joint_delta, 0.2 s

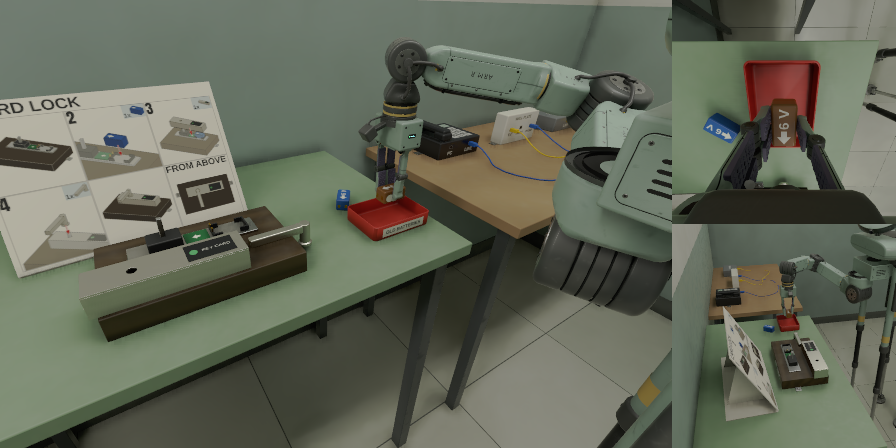R joints 71 104 -73 119 -70 98 -33, 619 -64 911, 0 0 -100, -99 10 0, 30. Torso joints 580. Base. Camera 142 446 1239, 68 -52 -53, -60 -80 2

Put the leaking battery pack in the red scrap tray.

R502486477514478484504470 B500500500
